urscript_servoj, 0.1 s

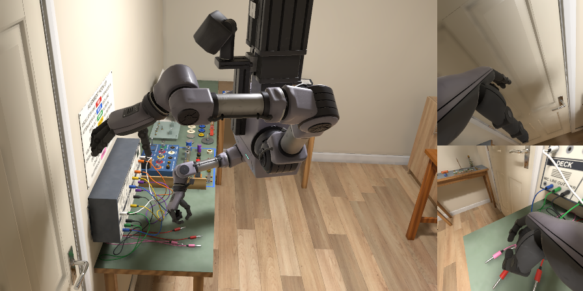R joints -24 24 109 62 -69 -16, 249 -232 909, -41 44 -80, 86 47 -18, 6, tips 16 31 108, 22 62 110, 5 44 75, -11 40 66, -27 38 60. L joints 0 138 86 -22 50 164, 503 367 1621, 13 -18 -98, -98 15 -16, 96, tips 15 12 123, 26 -105 124, 5 -106 125, -16 -106 122, -40 -102 103. Torso joints 655. Base. Camera 514 1278 2103, -23 -86 -47, -97 24 4
servoj([-0.4243, 0.4114, 1.9100, 1.0823, -1.2063, -0.2741]) # right
rq_move(238) # right
set_thumb([0.016, 0.031, 0.108]) # right
set_index([0.022, 0.062, 0.110]) # right
set_middle([0.005, 0.044, 0.075]) # right
set_ring([-0.011, 0.040, 0.066]) # right
set_little([-0.027, 0.038, 0.060]) # right
servoj([0.0005, 2.4022, 1.4984, -0.3878, 0.8726, 2.8590]) # left
rq_move(0) # left
set_thumb([0.015, 0.012, 0.123]) # left
set_index([0.026, -0.105, 0.124]) # left
set_middle([0.005, -0.106, 0.125]) # left
set_ring([-0.016, -0.106, 0.122]) # left
set_little([-0.040, -0.102, 0.103]) # left
set_torso([0.655])
set_base([0.000, 0.000, 0.0000])

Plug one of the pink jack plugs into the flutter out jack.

servoj([-0.3887, 0.3070, 1.8859, 0.9670, -1.2819, -0.6648]) # right
set_thumb([0.015, 0.031, 0.108]) # right
set_ring([-0.012, 0.040, 0.066]) # right
set_little([-0.027, 0.038, 0.059]) # right
set_base([0.000, 0.000, -0.0001])
